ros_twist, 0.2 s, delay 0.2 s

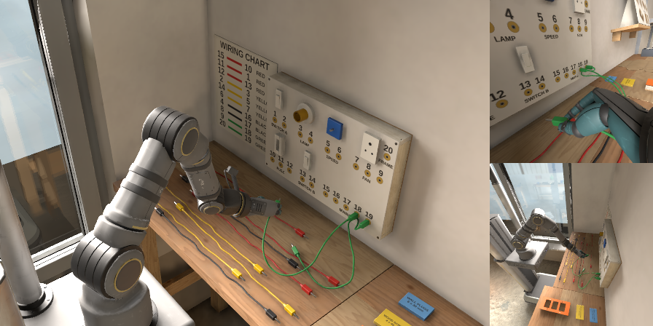R 567 102 100, 71 34 -61, 43 -90 0, 1, tips 14 28 106, 14 47 106, 6 38 53. Base. Camera -183 -690 993, 52 64 -57, 77 -63 0

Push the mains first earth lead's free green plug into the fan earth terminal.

twist: {linear: {x: 0.030, y: -0.186, z: 0.149}, angular: {x: -0.02, y: 0.01, z: -0.35}}
gripper: {position: 0.000}
thumb: {thumb_x: 0.000, thumb_y: 0.000, thumb_z: 0.000}
index: {index_x: 0.000, index_y: 0.000, index_z: 0.000}
middle: {middle_x: 0.000, middle_y: 0.000, middle_z: 0.000}
cmd_vel: {linear: {x: 0.000, y: 0.000}, angular: {z: 0.00}}
